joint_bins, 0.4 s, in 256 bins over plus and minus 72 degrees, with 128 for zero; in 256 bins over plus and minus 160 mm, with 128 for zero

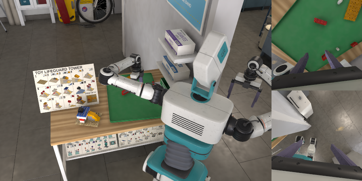R joints 107 43 -65 116 -61 115 -97, 330 -174 303, 0 0 -100, 0 -100 0, 128. L joints 61 112 -65 115 -73 82 104, 274 488 118, 2 -16 -99, 99 17 0, 74. Torso joints 265. Base. Camera -912 -221 1246, 65 41 -64, 54 -84 2

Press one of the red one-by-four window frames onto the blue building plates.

128 128 128 128 128 128 128 255 120 115 129 137 114 110 194 148 128 128 128 128
